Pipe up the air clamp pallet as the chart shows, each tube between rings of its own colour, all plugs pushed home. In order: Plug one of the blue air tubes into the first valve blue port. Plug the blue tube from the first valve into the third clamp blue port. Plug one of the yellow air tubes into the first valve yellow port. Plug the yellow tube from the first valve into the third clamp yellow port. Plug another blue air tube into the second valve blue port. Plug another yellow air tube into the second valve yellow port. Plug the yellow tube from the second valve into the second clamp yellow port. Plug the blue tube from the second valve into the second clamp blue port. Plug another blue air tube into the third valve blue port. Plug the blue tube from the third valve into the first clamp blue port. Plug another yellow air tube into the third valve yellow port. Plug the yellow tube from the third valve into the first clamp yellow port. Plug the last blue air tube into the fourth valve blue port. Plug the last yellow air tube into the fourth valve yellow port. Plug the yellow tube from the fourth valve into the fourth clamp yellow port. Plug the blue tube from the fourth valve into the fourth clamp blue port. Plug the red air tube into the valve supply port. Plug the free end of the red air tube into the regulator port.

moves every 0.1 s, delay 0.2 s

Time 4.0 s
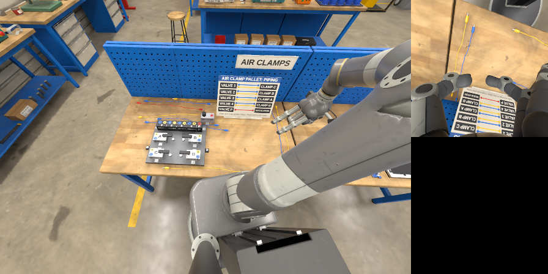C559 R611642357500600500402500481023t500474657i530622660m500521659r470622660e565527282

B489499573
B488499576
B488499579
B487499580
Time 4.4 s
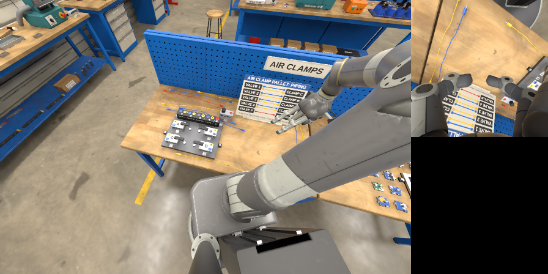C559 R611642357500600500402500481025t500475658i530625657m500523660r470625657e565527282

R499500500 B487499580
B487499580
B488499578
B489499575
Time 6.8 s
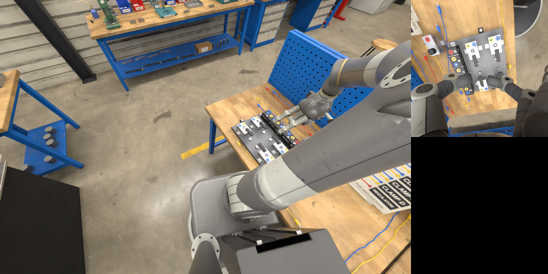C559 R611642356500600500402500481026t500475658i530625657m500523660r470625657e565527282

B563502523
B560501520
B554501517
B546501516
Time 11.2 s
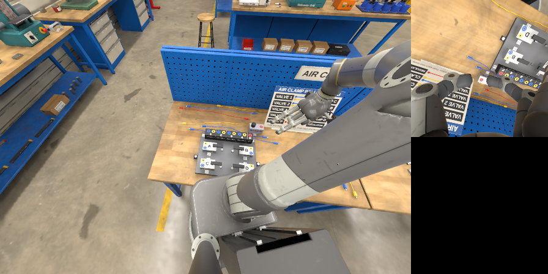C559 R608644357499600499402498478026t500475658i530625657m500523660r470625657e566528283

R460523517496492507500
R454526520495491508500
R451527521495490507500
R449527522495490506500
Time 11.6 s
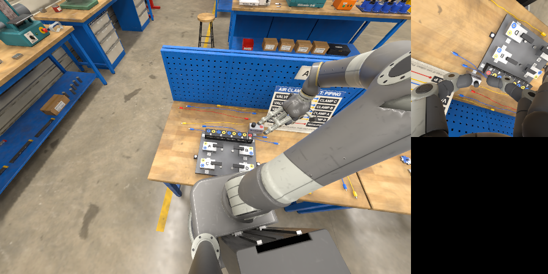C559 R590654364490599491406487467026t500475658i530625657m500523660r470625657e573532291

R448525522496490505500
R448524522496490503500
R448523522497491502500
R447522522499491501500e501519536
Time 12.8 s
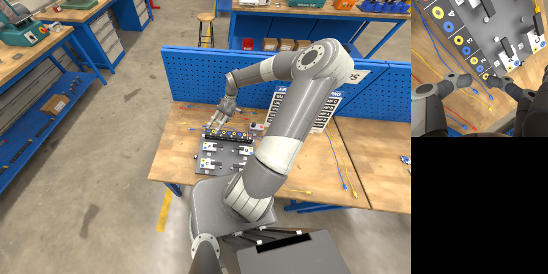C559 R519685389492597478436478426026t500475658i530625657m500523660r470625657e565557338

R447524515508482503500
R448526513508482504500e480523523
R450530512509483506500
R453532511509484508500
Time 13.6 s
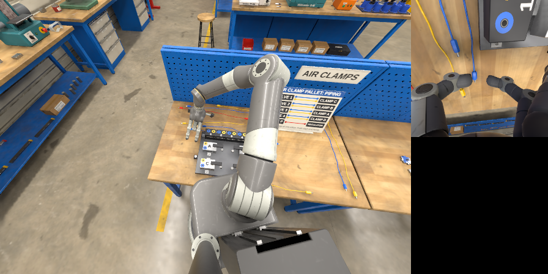C559 R476709400484599495483492402026t500475658i530625657m500523660r470625657e548578358

R494506503503497503500
R499502501
hold
hold
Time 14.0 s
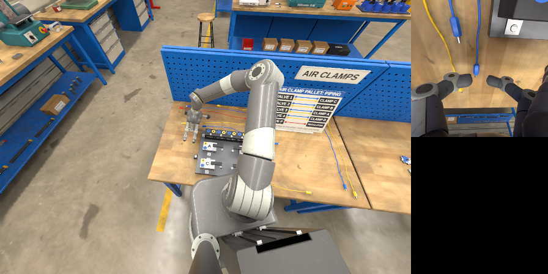C559 R472713402480598497489495401026t500475658i530625657m500523660r470625657e548582360

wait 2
R501499500
hold
R501500500
hold
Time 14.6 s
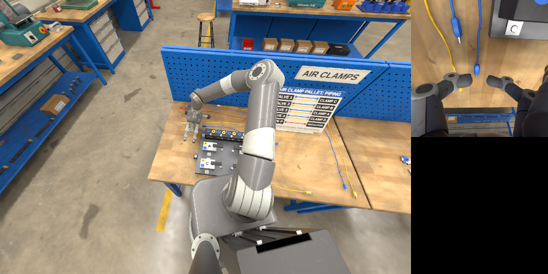C559 R472712402480598498489495401026t500475658i530625657m500523660r470625657e548581359

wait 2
R503506500500501500500
R506512500499502500500
R508517500499502501500
R509519501500502501500
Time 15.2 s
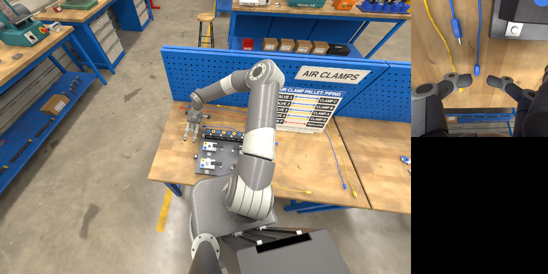C559 R474714402480598497487495401026t500475658i530625657m500523660r470625657e549583360

R506516500
R502511500
R500506499
hold
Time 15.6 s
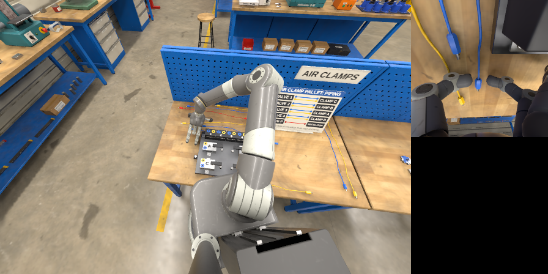C559 R476722402479598497485494401026t500475658i530625657m500523660r470625657e550587361

Rt500499501
Rt500504500m500496500
Rm500495500
Rt500504500
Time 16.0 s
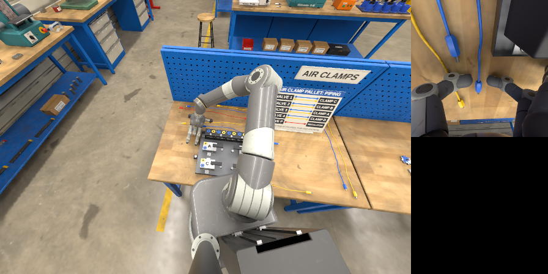C559 R476722402479598498485495401024t500475657i530625657m500523660r470625657e549587361

Rt500503501m500495500
Rt500503501m500495500
Rm500495500
Rt500503500m500495500
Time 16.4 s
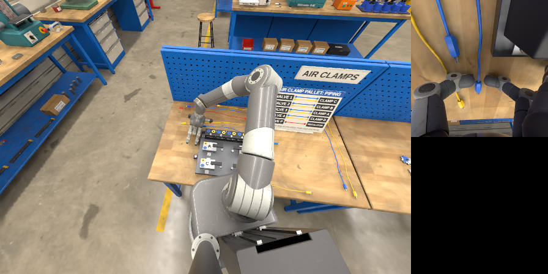C559 R476722402479598498485495401014t500480658i530625657m500517660r470625657e549587361

Rt500504500m500495500
Rt500504500m500495500
Rt500504500m500495500
Rt500504500m500496500
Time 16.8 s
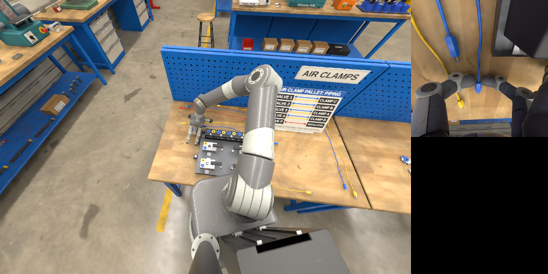C559 R476722402479598498485494401005t500483658i530625657m500511660r470625657e549587361

Rt500504500m500495500
Rt500504500m500495500
Rt500504500m500495500
Rt500501500m500498499
Rt500510494i500496503m500483489r500496503
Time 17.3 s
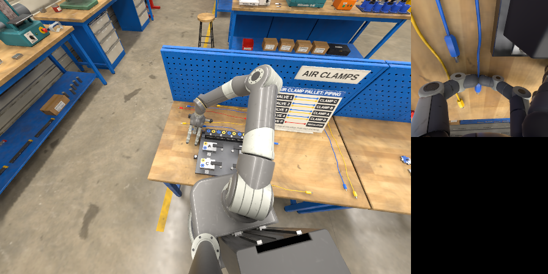C559 R476722402479598498485494401000t500486658i530625657m500507661r470625657e549587361

R499502500t500519487i500493506m500470476r500493506
Rt500525481i500493506m500462465r500493506
Ri500492506r500492506
Ri500492506r500492506
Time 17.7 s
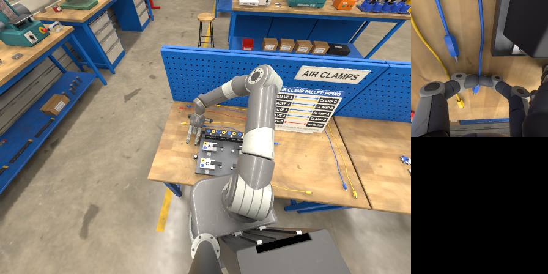C559 R476722402479598498485494401000t500488658i530619662m500506661r470619662e549587361

R500501500i500492506r500492506
Ri500492505r500492505
R500500501i500492505r500492505
R500495501i500492505r500492505
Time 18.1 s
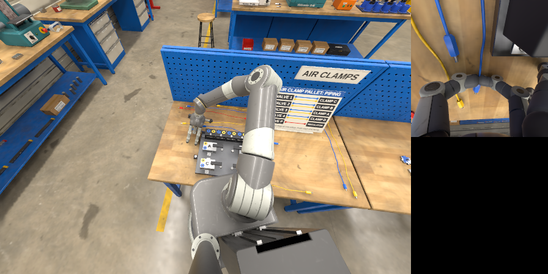C559 R476722402479598497485494401000t500488658i530616664m500506660r470610669e549588362

R500488501i500492505r500492505
R500480501t500523483i500492505m500464468r500492504
R501476500t500521485i500492505m500468473r500493503
R501478501t500518488i500492505m500471478r500492504
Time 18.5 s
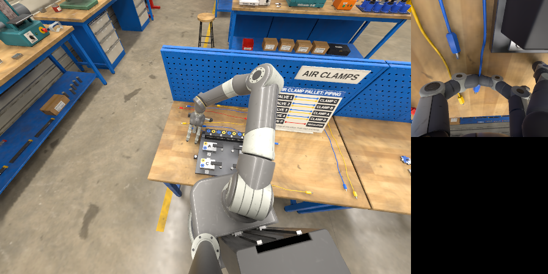C559 R476717402479598497485494401000t500488658i530607670m500506661r470600674e550584360

R500484500t500515491i500491504m500476483r500492504
R499491500t500512492i500491504m500479486r500494502
Rt500513492i500492503r500499500
Ri500496502
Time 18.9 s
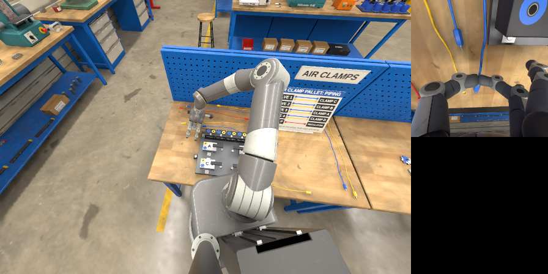C559 R476710402479598498485494401000t500487658i530596675m500506661r470591679e551579358

Ri500499501r500503498
R500499500i500501500r500503499
R499491500
R498483501r500502499
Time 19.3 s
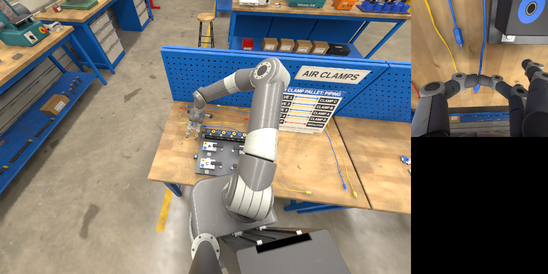C559 R476710402479598497485494401000t500487658i530593677m500506661r470592677e551579358

R495477502i500501499
R492474502500501499500e499489495
R489472503501506496500e488482494
R486471503501512494500e475475492
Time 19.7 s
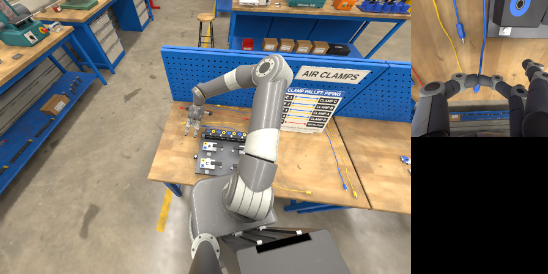C559 R474701403480598498485495401000t500487658i530594676m500506661r470594676e551574355

R482468504501519493500t500514491m500477484
R480467504501525493500t500517489m500474480
R480468505502528495500t500519486m500470476
R480471505502529497500t500521484m500467472
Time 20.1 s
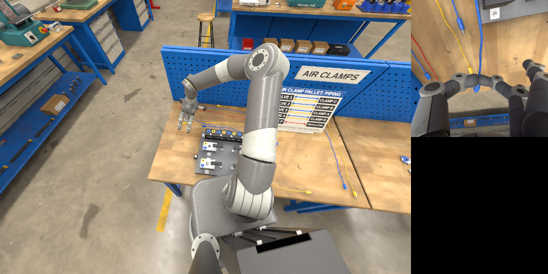C559 R467687404489599504458499409000t500487658i530594676m500506661r470594676e539563351

R481473505501530499500t500523482m500465468
R482475505501531501500t500525480m500462464
R483477505501531502500m500462465
R483478504501530503500
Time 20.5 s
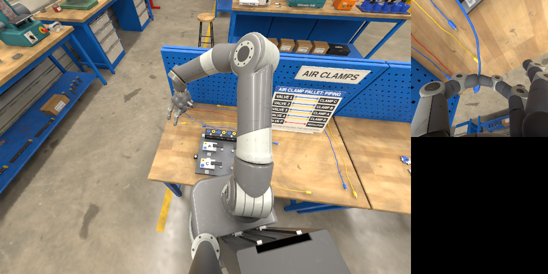C559 R459675407494599510421502438000t500488658i530594676m500506661r470594676e527555345

R484479504500530504500
R485480504500530505500e492493493
R486480505500530506500
R485480504500529507500
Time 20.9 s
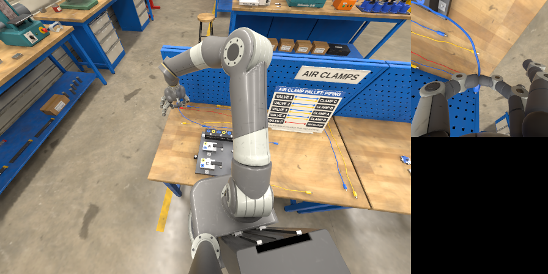C559 R451665409494599513402496481000t500488658i530594676m500506661r470594676e521551342

R485480503500529507500
R486480503499530507500
R486481504499530508500
R486481505499529509500
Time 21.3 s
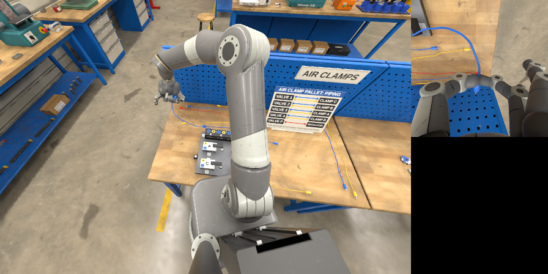C559 R445656410490598516405486526000t500488658i530594676m500506661r470594676e517548338

R485481504498529509500
R485481504498529510500
R485481504498528510500
R485482504497528510500
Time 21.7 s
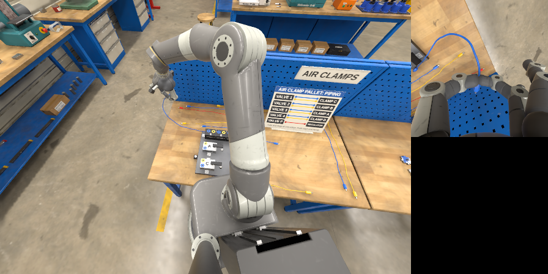C559 R438648412484597519429475566000t500488658i530594676m500506661r470594676e514545334

R483482504496529511500
R482482505496529512500
R481482505497528512500e494499496
R480483505497527512500e493500497
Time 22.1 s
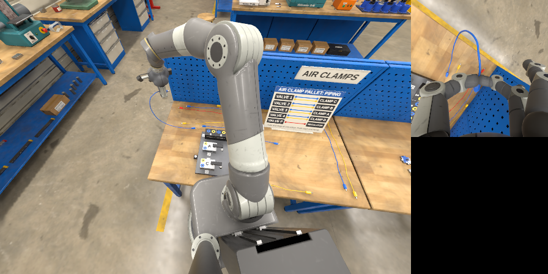C559 R430640414478595522469471591000t500488658i530594676m500506661r470594676e511543331

R478483506496528512500e490500496
R476483507496528513500e488499496
R473484507496527513500
R471484507496527513500
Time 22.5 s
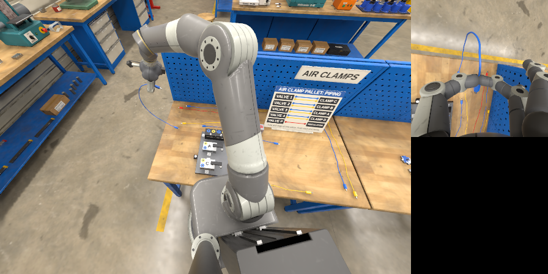C559 R420632417471592528515476596000t500488658i530594676m500506661r470594676e507543330

R468485509496526514500
R465485510497524514500
R467487509499520511500
R468490508500515509500
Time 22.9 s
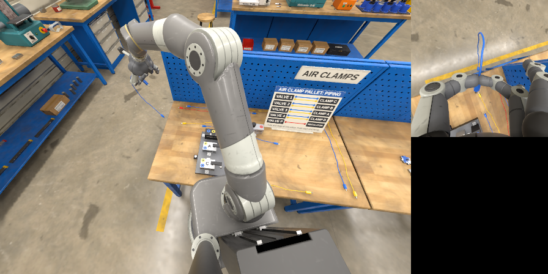C559 R406625421465587534555489583000t500488658i530594676m500506661r470594676e498545329

R470492508500508505500
R474494507
R478495507t500524482i500500501m500463467r500499500
R481495505t500521485i500496502m500467472r500496502
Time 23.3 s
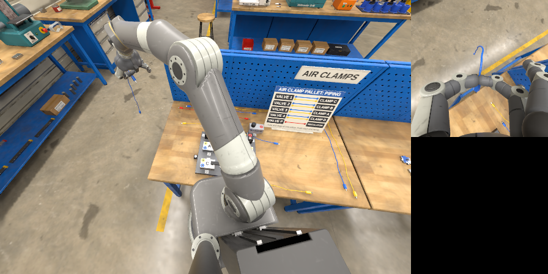C559 R393621425464585538567495574000t500488658i530594676m500506661r470594676e488552330

R489497503501500501500t500518487i500491503m500471477r500492503
Rt500515490i500493503m500475482r500492503
Rt500513492i500497501m500479485r500497501
Ri500503499r500503499
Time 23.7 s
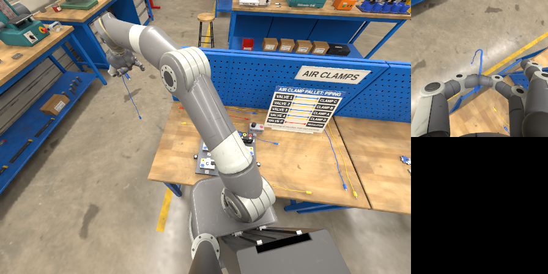C559 R387620426464585539567495574000t500488658i530588679m500506661r470588679e484556331

Ri500505498r500505498
R504498499i500505498r500505498
R513495498i500504499r500504499
R524492497i500503499r500503499
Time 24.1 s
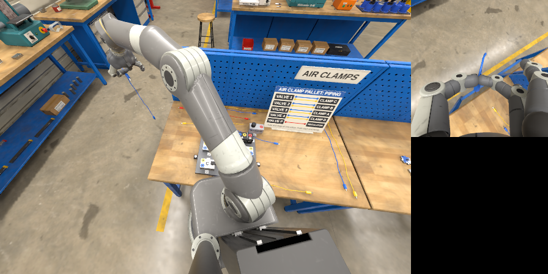C559 R388620426464585539567495574000t500487659i530591678m500506661r470591677e485555331

R534490496
R544487495t500515490m500477483
R553485493
R559484492e541472482
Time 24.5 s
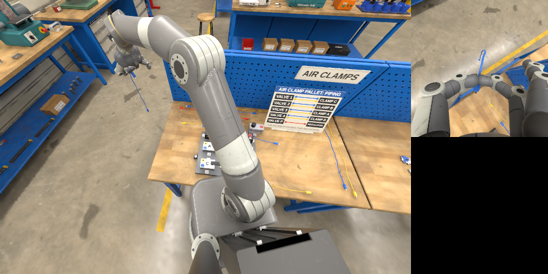C559 R402616424463584539567495574000t500487659i530594677m500506661r470594677e496545327

R561485493t500517488m500473479r500501500e540475481
R562488494t500519487m500470476e536478479
R561490494t500522484m500467472
R562493495t500524482m500464468
